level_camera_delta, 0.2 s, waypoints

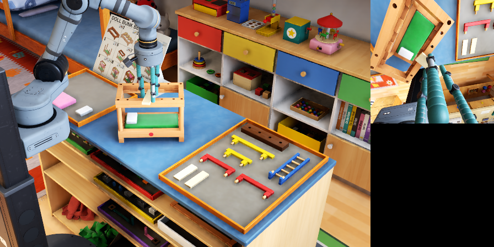R -123 874 1508, 1 100 0, 99 -1 -17, 43. Base. Camera 1106, 0 55 83, 100 -1 0

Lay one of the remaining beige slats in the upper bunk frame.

R465500543501489501491 B500500500
